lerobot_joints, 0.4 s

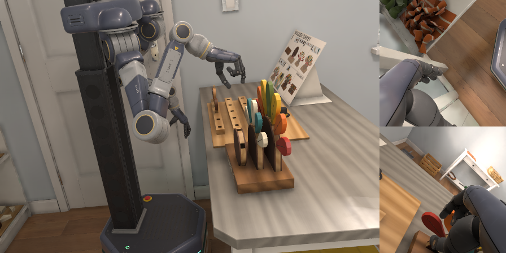R joints 54 46 -52 132 36 -99 22, 442 -203 993, 25 0 -97, 95 17 25, 19, tips 15 23 125, 15 70 126, 6 43 74, -10 40 66, -21 39 60. L joints -5 -44 36 94 38 -50 -44, 92 360 562, -42 0 -91, -91 0 42, 96, tips 15 12 123, 21 -106 124, 4 -106 125, -13 -107 122, -28 -104 102. Torso joints 520. Base. Camera 469 -1275 1310, -17 90 -40, 99 13 -11
{"right_j1.pos": 53.9, "right_j2.pos": 46.4, "right_j3.pos": -52.0, "right_j4.pos": 132.0, "right_j5.pos": 35.6, "right_j6.pos": -99.1, "right_j7.pos": 22.3, "right_grip.pos": 20, "right_thumb_x.pos": 15.3, "right_thumb_y.pos": 23.1, "right_thumb_z.pos": 124.7, "right_index_x.pos": 14.9, "right_index_y.pos": 70.5, "right_index_z.pos": 125.6, "right_middle_x.pos": 5.9, "right_middle_y.pos": 43.2, "right_middle_z.pos": 73.6, "right_ring_x.pos": -9.7, "right_ring_y.pos": 40.3, "right_ring_z.pos": 66.2, "right_little_x.pos": -21.1, "right_little_y.pos": 38.7, "right_little_z.pos": 59.6, "left_j1.pos": -4.9, "left_j2.pos": -44.1, "left_j3.pos": 36.0, "left_j4.pos": 94.0, "left_j5.pos": 38.1, "left_j6.pos": -50.0, "left_j7.pos": -43.7, "left_grip.pos": 100, "left_thumb_x.pos": 15.1, "left_thumb_y.pos": 12.1, "left_thumb_z.pos": 123.1, "left_index_x.pos": 21.1, "left_index_y.pos": -105.7, "left_index_z.pos": 124.2, "left_middle_x.pos": 4.0, "left_middle_y.pos": -106.2, "left_middle_z.pos": 125.3, "left_ring_x.pos": -12.5, "left_ring_y.pos": -106.9, "left_ring_z.pos": 121.5, "left_little_x.pos": -28.1, "left_little_y.pos": -104.4, "left_little_z.pos": 102.2, "t1.pos": 520.1, "forward.pos": 0.0, "left.pos": 0.0, "turn_left.pos": 0.0}

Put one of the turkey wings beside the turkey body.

{"right_j1.pos": 33.2, "right_j2.pos": 48.2, "right_j3.pos": -63.0, "right_j4.pos": 131.3, "right_j5.pos": 16.0, "right_j6.pos": -104.0, "right_j7.pos": 39.8, "right_grip.pos": 20, "right_thumb_x.pos": 15.4, "right_thumb_y.pos": 23.2, "right_thumb_z.pos": 124.7, "right_index_x.pos": 14.8, "right_index_y.pos": 70.1, "right_index_z.pos": 125.6, "right_middle_x.pos": 5.7, "right_middle_y.pos": 43.6, "right_middle_z.pos": 73.9, "right_ring_x.pos": -10.4, "right_ring_y.pos": 40.2, "right_ring_z.pos": 66.2, "right_little_x.pos": -20.9, "right_little_y.pos": 38.7, "right_little_z.pos": 59.7, "left_j1.pos": -5.0, "left_j2.pos": -44.1, "left_j3.pos": 36.0, "left_j4.pos": 93.9, "left_j5.pos": 38.1, "left_j6.pos": -50.0, "left_j7.pos": -43.8, "left_grip.pos": 100, "left_thumb_x.pos": 15.1, "left_thumb_y.pos": 12.1, "left_thumb_z.pos": 123.1, "left_index_x.pos": 21.1, "left_index_y.pos": -105.7, "left_index_z.pos": 124.2, "left_middle_x.pos": 4.0, "left_middle_y.pos": -106.2, "left_middle_z.pos": 125.3, "left_ring_x.pos": -12.5, "left_ring_y.pos": -106.9, "left_ring_z.pos": 121.5, "left_little_x.pos": -28.1, "left_little_y.pos": -104.4, "left_little_z.pos": 102.2, "t1.pos": 520.6, "forward.pos": 0.0, "left.pos": 0.1, "turn_left.pos": 0.0}
